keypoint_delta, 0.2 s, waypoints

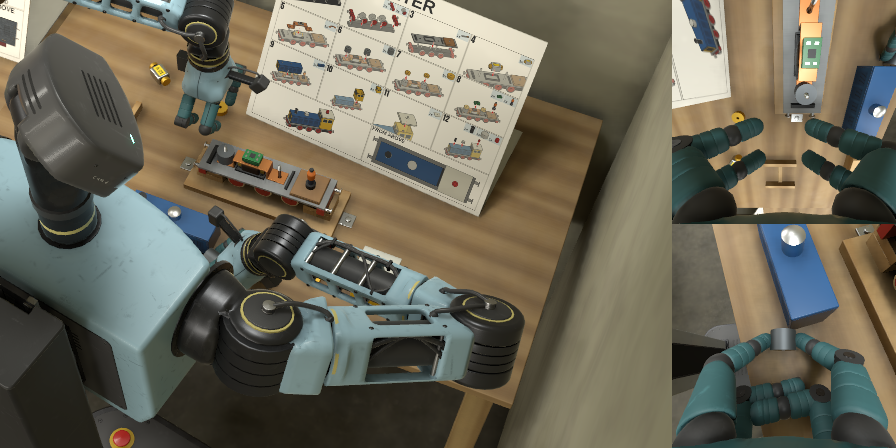R -89 1451 843, -43 84 34, 61 -1 79, 20, tips 19 -19 131, 19 17 131, -19 -19 81, -19 12 105. L -113 1347 1049, 0 100 0, -36 0 -93, 35, tips 18 26 110, 19 -26 110, -19 -26 110, -19 26 110. Base. Camera 1459, 5 84 54, 100 -6 0

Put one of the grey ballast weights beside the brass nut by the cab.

R502491503512505505493505482t500507498i500488496m500498504r500510487 L500500500t501501500i500500500m500500500r500500500 B500500500
